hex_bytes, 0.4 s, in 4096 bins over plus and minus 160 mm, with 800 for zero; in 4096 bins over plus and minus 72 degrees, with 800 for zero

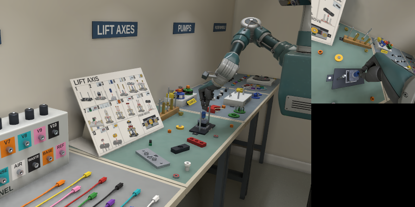R 246 396 1381, 0 100 -1, -51 1 86, 0, tips 14 40 126, 17 51 125, 6 43 74, -10 40 66, -21 39 59. Base. Camera 504, 1 27 96, 100 -5 0

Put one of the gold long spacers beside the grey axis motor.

7FB7FF753800800800FF9800800800800800800800800800800800800800800800800800800
